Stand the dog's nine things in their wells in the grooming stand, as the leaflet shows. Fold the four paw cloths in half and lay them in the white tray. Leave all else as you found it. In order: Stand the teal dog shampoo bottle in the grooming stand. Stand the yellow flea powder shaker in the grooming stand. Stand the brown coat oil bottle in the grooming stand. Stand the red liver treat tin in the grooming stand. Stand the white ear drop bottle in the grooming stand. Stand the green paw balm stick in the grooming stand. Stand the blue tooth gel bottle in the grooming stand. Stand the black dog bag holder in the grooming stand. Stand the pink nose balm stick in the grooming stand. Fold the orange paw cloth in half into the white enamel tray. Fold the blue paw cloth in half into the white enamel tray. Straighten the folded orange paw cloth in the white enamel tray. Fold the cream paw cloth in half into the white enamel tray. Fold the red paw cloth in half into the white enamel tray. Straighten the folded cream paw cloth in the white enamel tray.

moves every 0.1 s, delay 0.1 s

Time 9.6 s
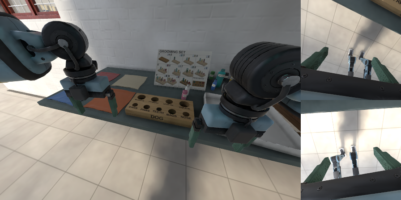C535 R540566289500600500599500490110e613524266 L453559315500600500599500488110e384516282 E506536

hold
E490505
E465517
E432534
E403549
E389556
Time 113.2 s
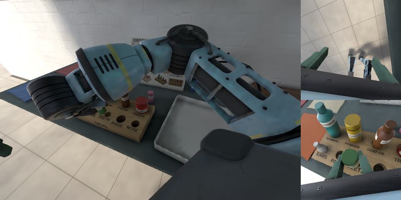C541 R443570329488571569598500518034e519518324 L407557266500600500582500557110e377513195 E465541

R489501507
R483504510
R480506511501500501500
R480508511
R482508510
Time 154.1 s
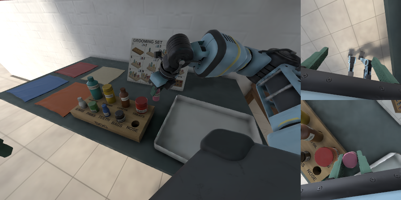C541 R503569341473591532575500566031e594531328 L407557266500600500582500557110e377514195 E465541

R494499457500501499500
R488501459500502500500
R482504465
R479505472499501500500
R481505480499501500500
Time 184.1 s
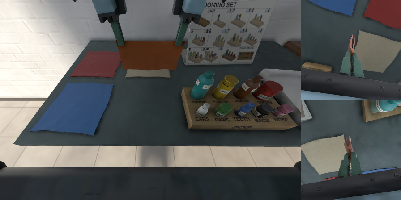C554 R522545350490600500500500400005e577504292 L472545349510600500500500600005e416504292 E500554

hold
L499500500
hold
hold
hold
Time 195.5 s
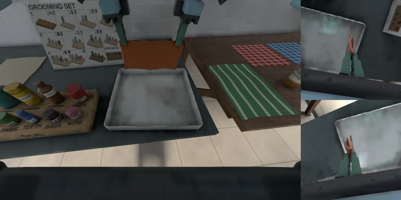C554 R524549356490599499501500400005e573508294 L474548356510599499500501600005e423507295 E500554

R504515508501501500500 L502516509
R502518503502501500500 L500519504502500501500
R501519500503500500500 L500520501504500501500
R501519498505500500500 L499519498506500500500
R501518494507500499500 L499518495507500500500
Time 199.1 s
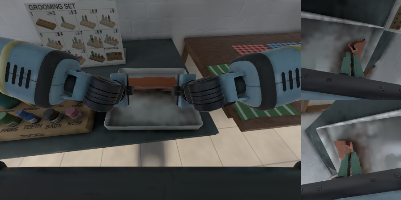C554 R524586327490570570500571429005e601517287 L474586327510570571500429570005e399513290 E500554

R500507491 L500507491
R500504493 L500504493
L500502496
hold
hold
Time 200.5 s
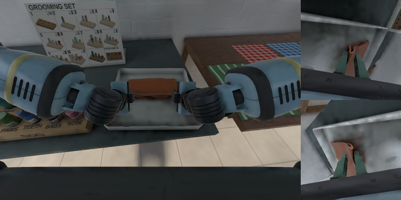C554 R525588324490569572500572430019e601519288 L474588324510569572500428569019e400515291 E500554

R500498492 L500498493
R500496489e497492500 L500496489499500499500e501494497
R500494488498501500500e497490499 L500495487497500499500e500491496
R500491488496501500500e501491497 L500492488496500500500e498491496
R500489491494500500500 L501489491494500500500
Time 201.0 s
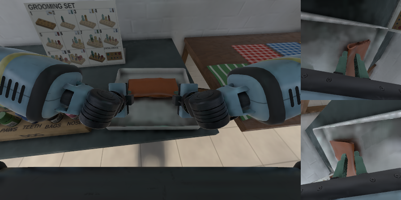C554 R525586319490571570500570429019e600515287 L474586319510571570500430571019e400511289 E500554

R500487494493500500500 L501487494493500500500
R500486496492500500500 L500486497492500500500
R500487498491500500500 L500487498491500500500
R500488499492500500500 L500488498492500500500e493496494
R499491499494500500500 L500491498494500500500e493503497
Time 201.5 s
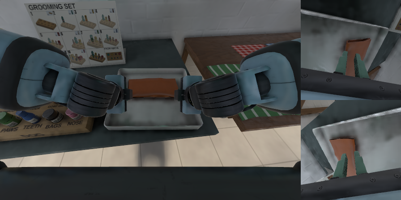C554 R525579316490580560500560420019e603509283 L475579316510580559500441580019e396507286 E500554

R499494498495500500500 L500494499495500500500e494505499
R500496499 L500497500
L500499500
hold
hold
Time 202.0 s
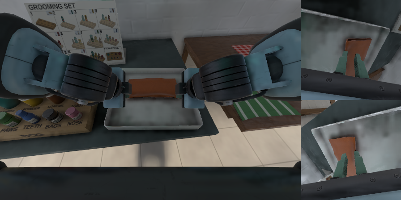C554 R525577316490583555500555417019e604508282 L474577316510583555500445584019e395508285 E500554

hold
hold
R500501500
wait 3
R500494503496500500540 L499494503496500500540
R499486506492500500540e502497497 L498487505492500500540
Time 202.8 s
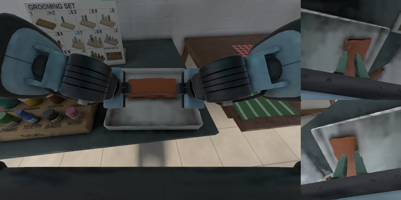C554 R525576316490584553500553415024e604507281 L474576316510584553500447585025e395507285 E500554

R498478508489500500536e502499498 L497479508489499500535
R498473509485500500500e499497499 L497473510486499500500
R497470511483500500500e494493501 L497470511484500500500
R496469511484500500500e489491503 L497469510483500499500
R496469510484500500500e487491504 L497470510483500499500
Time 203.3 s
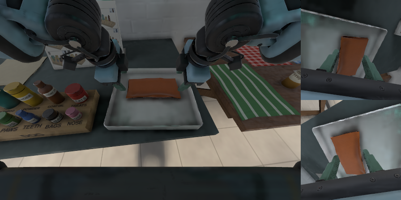C554 R523561321491595529500529404060e602505282 L473561321510595529499471596060e394503282 E500554

R497470510484500500500 L496470510484500500500
R497472509485500501500 L497472509485500500500
R498475508487500501500 L498475508487500500500
R498480506490500500500 L498481506490500500500
R498486504493500500500 L499486504493500500500
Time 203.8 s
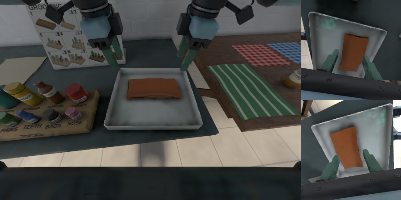C554 R522547326490599503500503400060e593502285 L472547326510599503500497600060e400501285 E500554

R499493503496500500500 L499493502
L500498501499500500500
L500500500
hold
hold
B500501500
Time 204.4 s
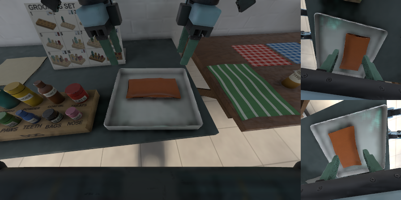C554 R521545327490599499500499400060e591502286 L471545327510599500500500600060e401501285 E500554

B500502500
B500504500
B500505501
B500506501
B499508500
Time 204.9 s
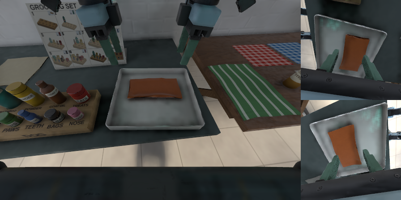C554 R521545327490599500500500400060e591502286 L471545327510599500500500600060e401501285 E500554

B499510500
B500511501
B500512501
B500514501
B499515501
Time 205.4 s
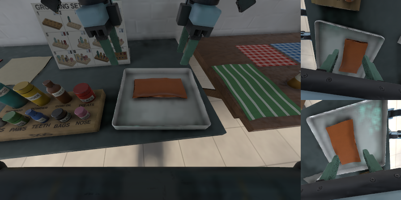C554 R521545327490599500500500400060e591502286 L471545327510599500500500600060e401501285 E500554

B499516501
B499518501
R500500500 B499520502
B499521502
B500521502
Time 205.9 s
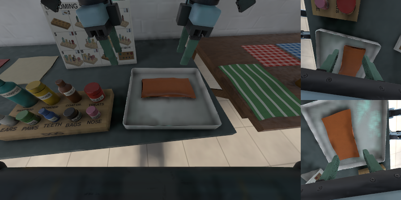C554 R521545327490599500500500400060e591502286 L471545327510599500500500600060e401501285 E500554

B500522501
B499524501
B499526502
B499527502
B499528502
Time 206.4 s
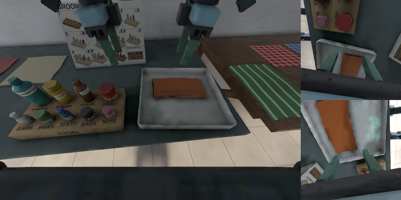C554 R521545327490599500500500400060e592502286 L471545327510599500500500600060e401501285 E500554

B499529502
B499529502
B499530502
B498532502
B498533503
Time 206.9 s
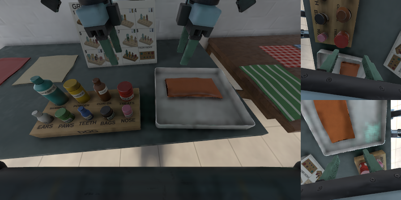C554 R521545327490599500500500400060e591502286 L471545327510599500500500600060e401501285 E500554

B499533503
B499534502
B499535502
B499536503
B498537503
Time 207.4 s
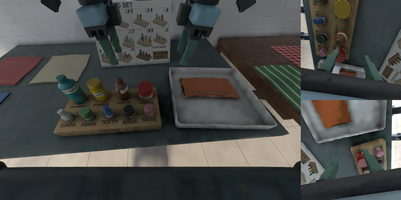C554 R521545327490599500500500400060e591502286 L471545327510599500500500600060e401501285 E500554

B498537503
B499538502
B499538502
B498539503
B498539503
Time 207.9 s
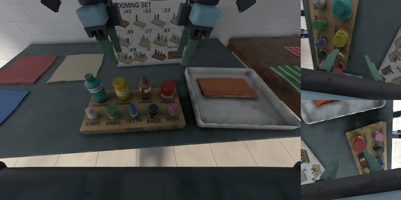C554 R521545327490599500500500400060e591502286 L471545327510599500500500600060e401501285 E500554

B499540503
B499540503
B498540503
B498540503
B498540503
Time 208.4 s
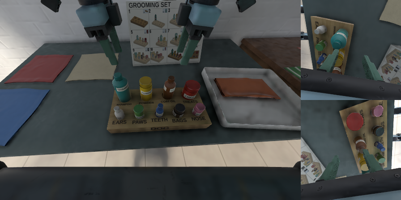C554 R521545327490599500500500400060e591502286 L471545327510599500500500600060e401501285 E500554

B499541503
B499541503
B499541503
B498541503
B498541503
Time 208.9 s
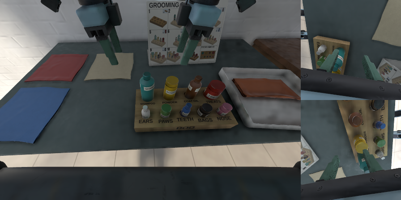C554 R521545327490599500500500400060e591502286 L471545327510599500500500600060e401501285 E500554

B498540503
B499540503
B499540502
B499540502
B498540503
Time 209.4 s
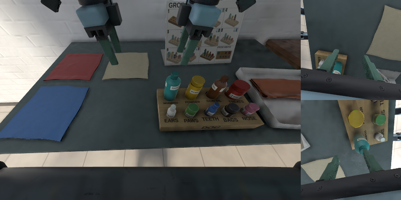C554 R521545327490599500500500400060e591502286 L471545327510599500500500600060e401501285 E500554

B498539503
B498538503
B499538503
B499538503
B499537502
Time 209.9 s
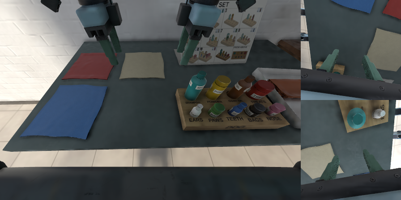C554 R521545327490599500500500400060e591502286 L471545327510599500500500600060e401501285 E500554

B498536502
B498535503
B499534503
B499534502
B499533502
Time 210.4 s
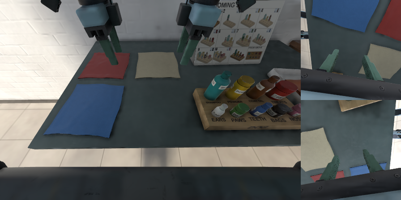C554 R521545327490599500500500400060e591502286 L471545327510599500500500600060e401501285 E500554

B499532502
B499531503
B499530502
B499529502
B499529502
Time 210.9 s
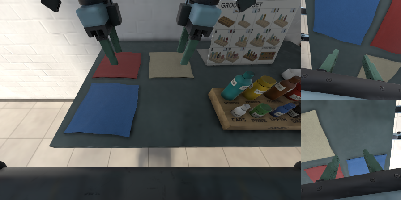C554 R521545327490599500500500400060e592502286 L471545327510599500500500600060e401501285 E500554

B499527502
B499526502
B499525502
B499523502
B499522501
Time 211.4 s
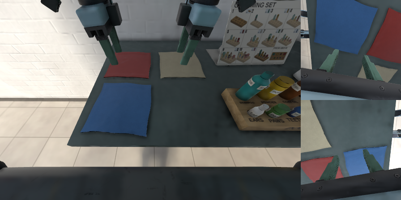C554 R521545327490599500500500400060e592502286 L471545327510599500500500600060e401501285 E500554

B499521501
B499520501
B499519502
B499517502
B500515501
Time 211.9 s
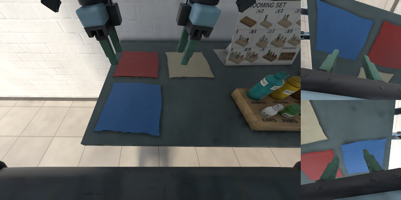C554 R521545327490599500500500400060e592502286 L471545327510599500500500600060e401501285 E500554

B500514501
B499513501
B499512501
B500510500
B500509500
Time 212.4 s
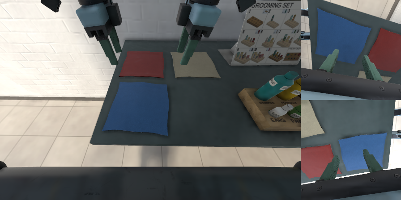C554 R521545327490599500500500400060e592502286 L471545327510599500500500600060e401501285 E500554

B500507501
B500506501
B500504500
B500503500
hold
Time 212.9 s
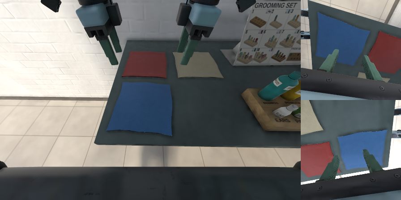C554 R521545327490599500500500400060e591502286 L471545327510599500500500600060e401501285 E500554

hold
hold
R497507496500501500500 L497507497500501500500
R494514491500502500500 L493515494500502500500
R490523486500503500500 L490524491500503500500
R489529483500503500500 L489530488500503500500
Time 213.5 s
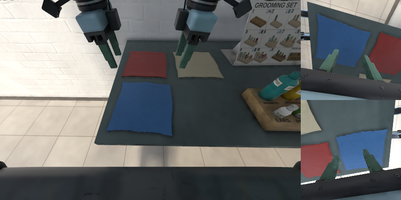C554 R520549324490599500498500400060e592503286 L469549325510599500502500600060e397504285 E500554

R490534483500503500500 L489535488500503500500
R491534485500503500500 L490535489500503500500
R493536487500502500500e500509504 L493536490500502500500e488513498
R495537489 L495537492500501500500e493512500
R497538490 L497537493
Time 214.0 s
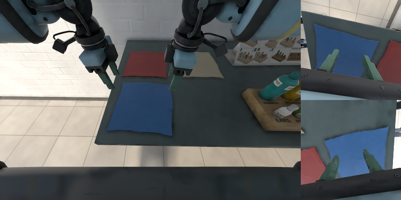C554 R515568316490600501493500400060e593509289 L464569319510599499507500600060e390512284 E500554

R499538492 L498537494
R500535495 L499535495
R500531496 L500531496
R500525498 L501523497
R500517499e498504502 L500516498
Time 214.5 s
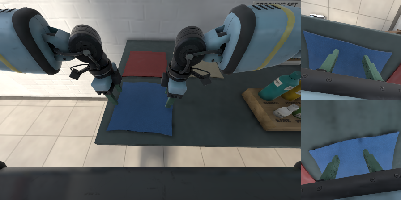C554 R514587312490599500493500400060e593518291 L464587316510599499507500600060e388520285 E500554

R500509499e498501501 L500509499
hold
hold
hold
hold
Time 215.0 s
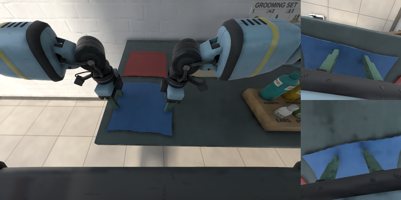C554 R514590312490599500493500400060e592518292 L464590316510599499507500600060e388521286 E500554

R500503501 L500503500500501501500
R500506501501501499500 L499506500e502499501
R500507500 L499507500
R500505500500500500500 L500505500
R500504500 L500503500
L500503500
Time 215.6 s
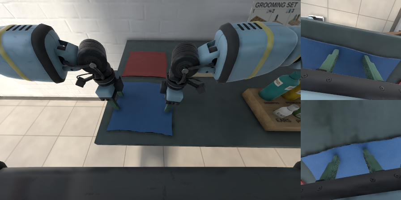C554 R514593312490600501492500400060e592519292 L464593316509600499508500600060e389522286 E500554

R500502500
L500502500
R500502500
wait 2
R500502501500500500494 L500501500500500500494
hold
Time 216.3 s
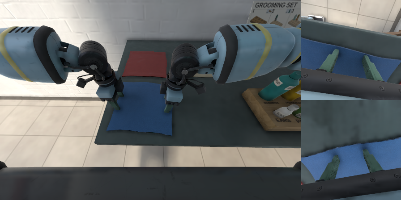C554 R514593312490600501492500400059e592519292 L464593316509600499508500600060e389522286 E500554

hold
R500502500500500500494 L500501500500500500494
hold
R500502500500500500496 L500501501500500500496
hold
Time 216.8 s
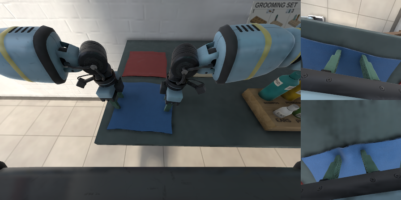C554 R514593312490600501492500400046e592519292 L464593316509600499508500600045e389522286 E500554

hold
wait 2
R500502501500500500494 L500501500500500500494
hold
R500502500500500500494 L500501500500500500494
hold
